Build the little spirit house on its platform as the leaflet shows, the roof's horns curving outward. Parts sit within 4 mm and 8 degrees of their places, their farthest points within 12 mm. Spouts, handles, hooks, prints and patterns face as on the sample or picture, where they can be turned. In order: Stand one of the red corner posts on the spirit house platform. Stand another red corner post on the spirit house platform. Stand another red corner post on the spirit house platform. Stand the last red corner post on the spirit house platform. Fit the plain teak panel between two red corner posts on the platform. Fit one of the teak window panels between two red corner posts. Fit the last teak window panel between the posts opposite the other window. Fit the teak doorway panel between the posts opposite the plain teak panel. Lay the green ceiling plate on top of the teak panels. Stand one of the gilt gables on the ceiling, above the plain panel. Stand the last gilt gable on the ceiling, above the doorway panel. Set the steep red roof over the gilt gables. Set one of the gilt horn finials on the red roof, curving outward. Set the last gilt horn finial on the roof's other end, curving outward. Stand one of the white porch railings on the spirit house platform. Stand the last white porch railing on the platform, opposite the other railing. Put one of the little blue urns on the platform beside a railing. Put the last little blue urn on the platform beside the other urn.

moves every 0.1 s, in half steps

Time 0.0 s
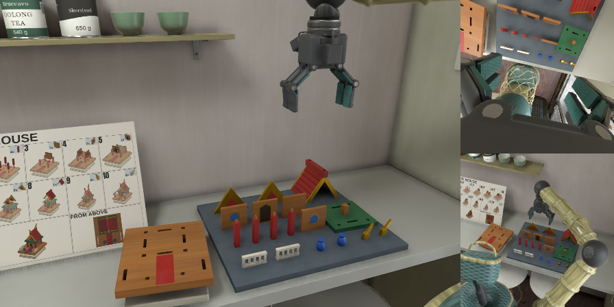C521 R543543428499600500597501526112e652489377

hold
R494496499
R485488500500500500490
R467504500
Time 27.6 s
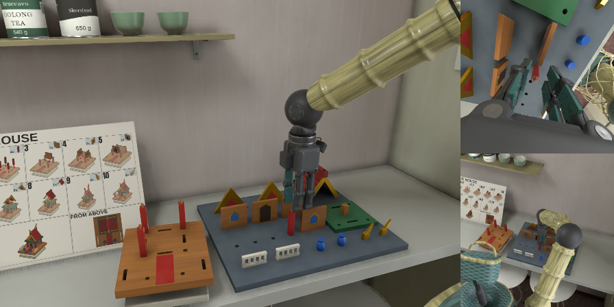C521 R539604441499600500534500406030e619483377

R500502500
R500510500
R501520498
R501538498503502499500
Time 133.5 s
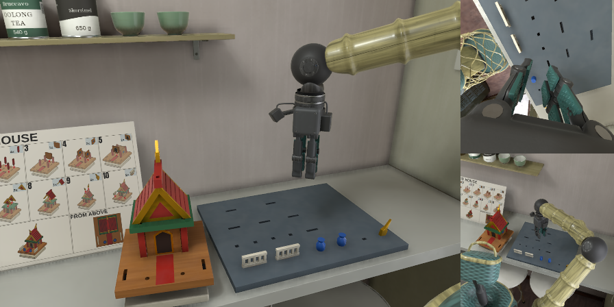C521 R540579433499600500535501594029e647494385

R499498497500500500500e460448449
Re457450450
Re453454448
Re450458446
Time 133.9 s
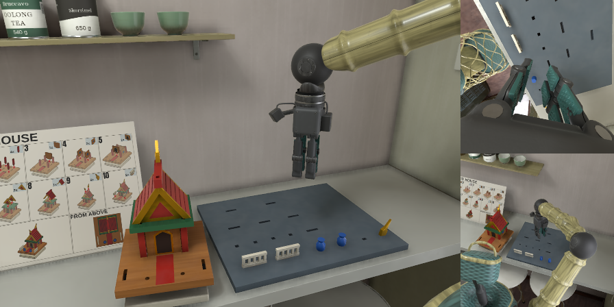C521 R540579433499600499535501594029e638484374

Re447462447
Re446464449
Re458474461
hold
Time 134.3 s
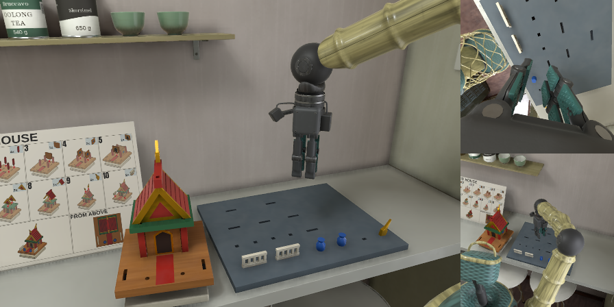C521 R540579433499600500535500594029e627476364

hold
hold
R513506501500494500500
R526514501500490500500
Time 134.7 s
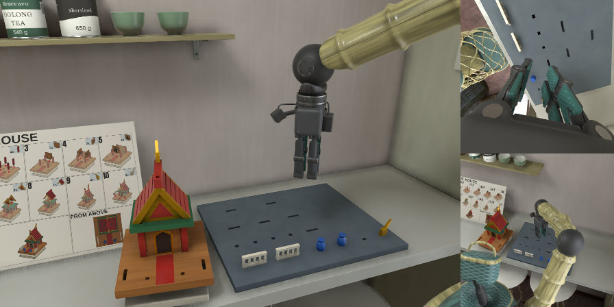C521 R542580433499600500532500595029e628476364

R547524504500484500500
R564530505500476500500
R578538507500470500500
R589544507500466500500
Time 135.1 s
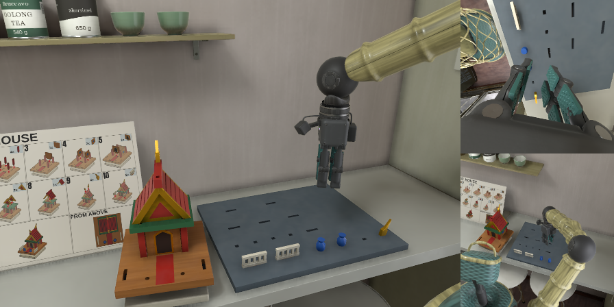C521 R557587435499600500513500599029e640480366

R595546508500464500500
R596546506500464500500
R594548505500464500500
R592548506501466498500e590544510
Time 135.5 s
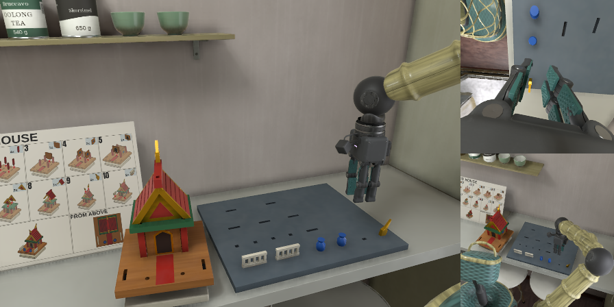C521 R575596436499600500489500599029e661487368

R589554507501470498500e582546509
R580558508500474500500
R557552506500482500500
R532542502
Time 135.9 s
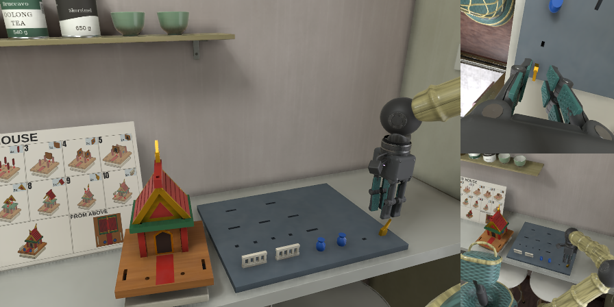C521 R592609438498600499470500595029e676497370

R511526501501498498500
R501512498
hold
R500502500
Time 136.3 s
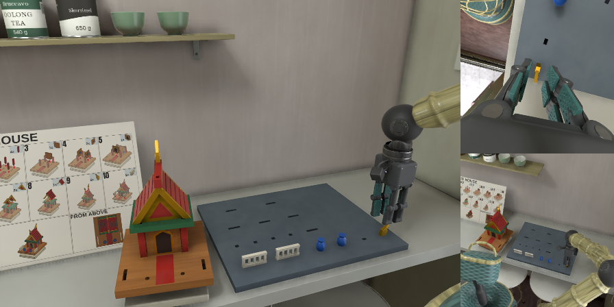C521 R594612438499600500469500595029e677498371

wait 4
R498498499
hold
hold
hold
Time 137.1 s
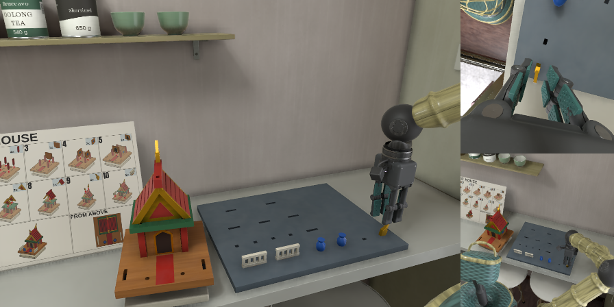C521 R594612438499600500469500595029e676498371

R498508499
R498520499
R499536502
R499546502
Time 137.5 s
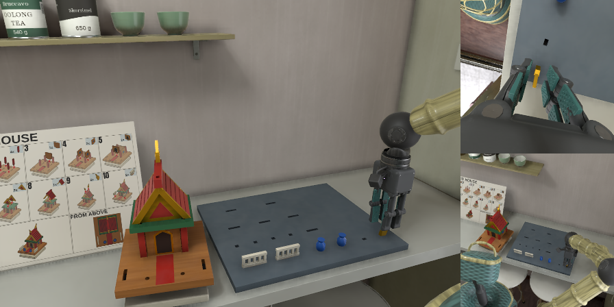C521 R594618438499600500469500595029e675498373

R498542499e492512523
R498530499e494510517
R500516500e496504509
R500506500e498502504
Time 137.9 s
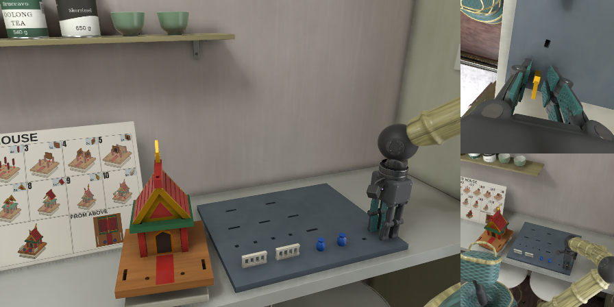C521 R594624438499600500469500595029e674500377

R500502500e499502502
hold
R500500500500500500471
hold
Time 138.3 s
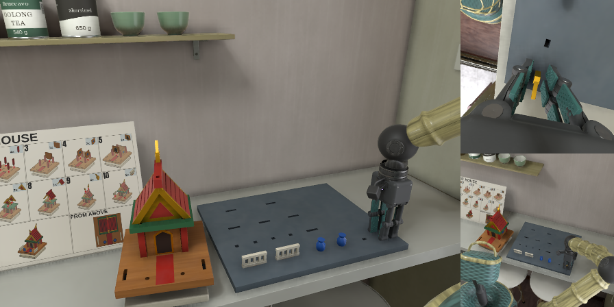C521 R594624438499600500469500595017e674500377

hold
hold
hold
hold
R499492497
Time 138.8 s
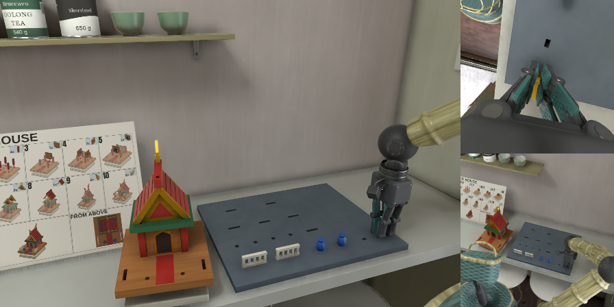C521 R594624438499600500469500595009e674500377

R499476497
R495452498
R482428496501502498500
R462420492501510498500e481470474
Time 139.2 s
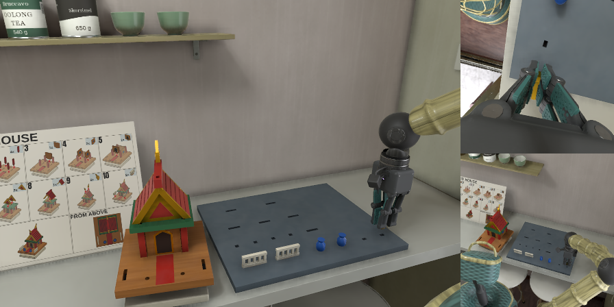C521 R592615438499600500470500595009e674497373

R433426483500522500500
R415440479498532499500
R407450477498536499500
R403456476500536500500
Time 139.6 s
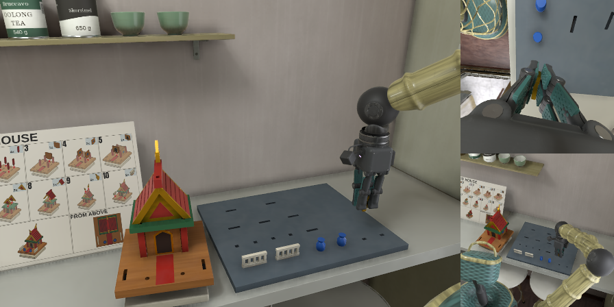C521 R575601433500600500491500600009e659487369

R406462475499536502500e416462486
R405462477499538502500e419468485
R405464477499538502500e416470482
R403462476500538500500e411470477
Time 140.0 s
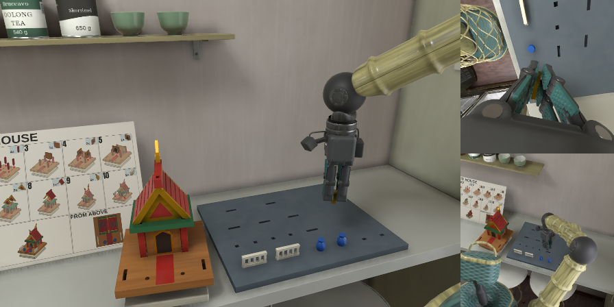C521 R557593429500600500516500599009e640479365

R403462476500536500500
R403462476499538502500
R405462477501538503500
R405460477502536501500
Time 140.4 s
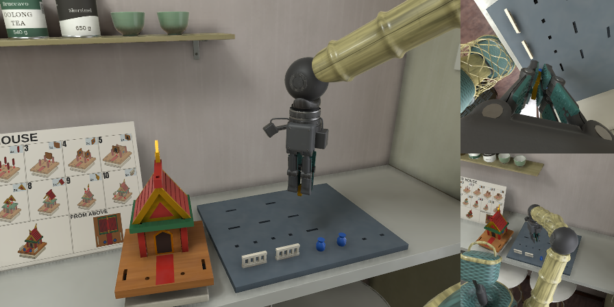C521 R536585423500600499543501590009e619473358

R403462476500536500500
R403464476499538502500
R405462477499538502500
R407460477500536500500
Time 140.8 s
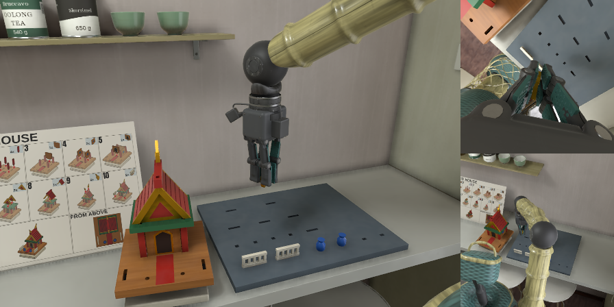C521 R512575418500600500570501572009e600471350

R405462477500536500500
R403464476500538500500e434508485
R403464476502536501500e461516518
R406462479501536503500e462520525
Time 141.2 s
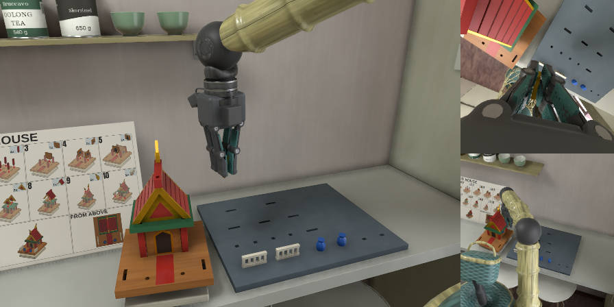C521 R490567412500600500587500550009e585473347

R408462480499538502500e462522526
R403466476499536502500e462526540
R402474475500532500500e458532545
R417488480500524500500e457532536
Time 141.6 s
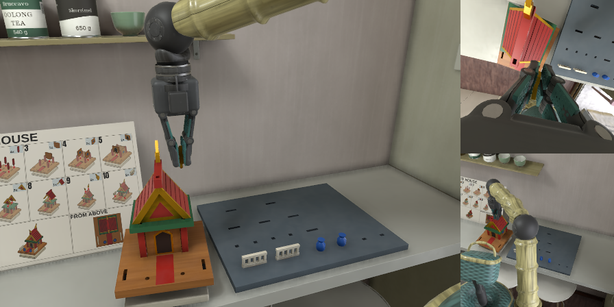C521 R472560407500600500596500527009e575479354

R440506486499512502500e468526532
R465514491e485520528
R486514496501502503500e495510515
R497508501
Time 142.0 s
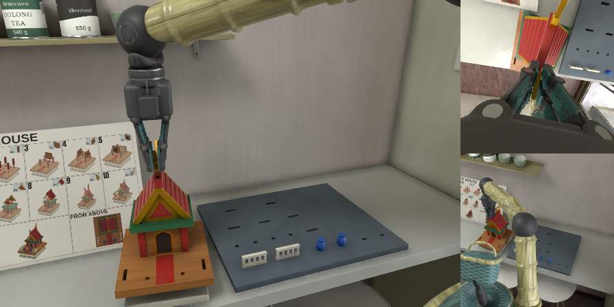C521 R461561405500600500598501518009e570483359

R500502500
hold
hold
hold
hold
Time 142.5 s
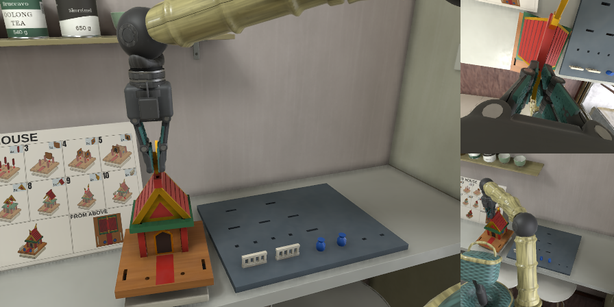C521 R460562405499600500598501518009e570483359

R500502500
R500506500
R500510500
R501512498
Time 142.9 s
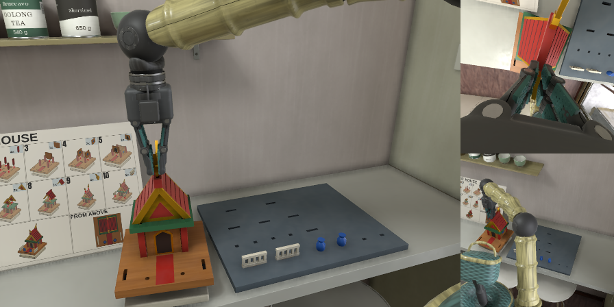C521 R460563405499600500598501518009e570483359

R501514498
R502514501
R500514500
R500520500
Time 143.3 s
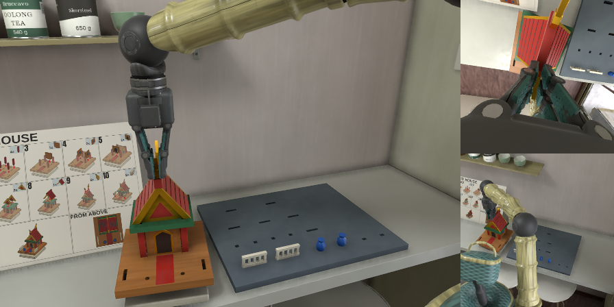C521 R461565405499600500598501518009e570483359

R500522500
R500524500
hold
hold
R500508500
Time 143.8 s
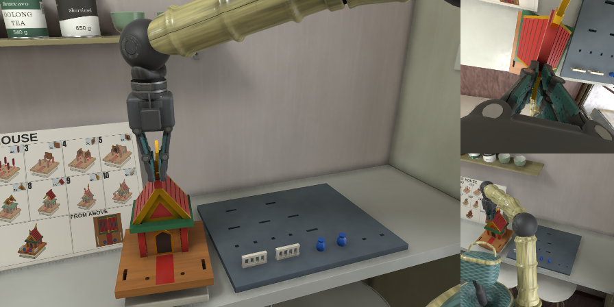C521 R461566405498600501598501518009e570483359

R500502500
R500500500
R500500500500500500517
hold
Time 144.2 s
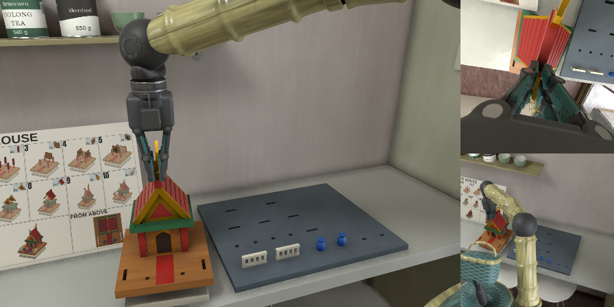C521 R461566405499600500598501518013e570483359

hold
hold
R500496500
R500484500
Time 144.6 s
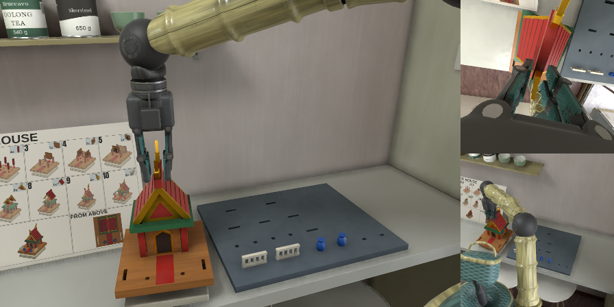C521 R461566405499600500598501518026e570483359

R500466500
R503436499500502500500
R509416500500508500500e513486486
R530428502500520500500e526480481
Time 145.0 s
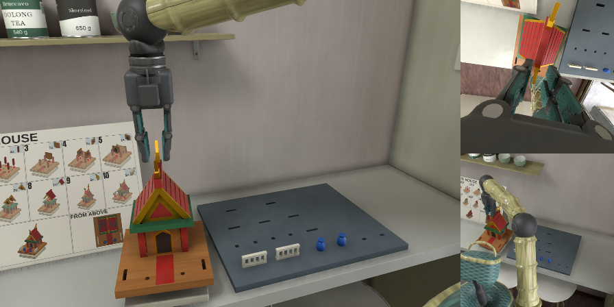C521 R461553405499600500599501516026e572481357

R552460506500530500500e538474475
R565496507500536500500e544474472
R566524506500538500500e540476474
R563540507498540499500
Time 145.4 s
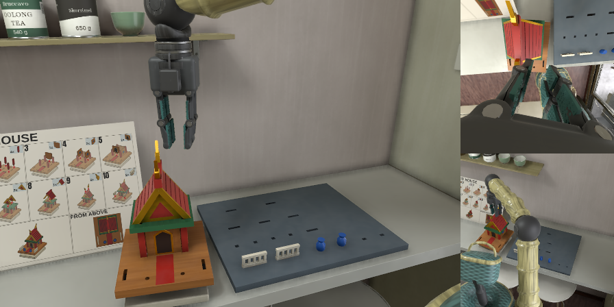C521 R474551406498600501599502490026e581476351

R561546506499538497500
R559550505501538498500
R557548506500538500500
R557548506500538500500e525490489
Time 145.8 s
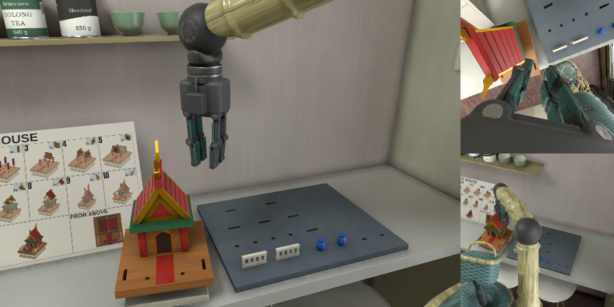C521 R487562408499600500592501461026e586472345

R558552507501538498503e536494508
R553554504500536500503e526496505
R548556504498536499500e509496491
R542562504499538497500e491496485
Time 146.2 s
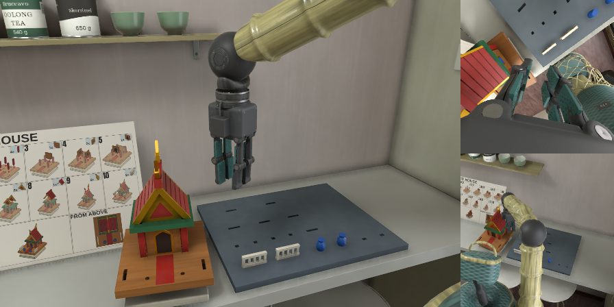C521 R498572409499600500580501440029e591471345

R536566503501538498500e485498484
R533568504500538500500
R530568502500538500500
R522570501500538500500e471506500
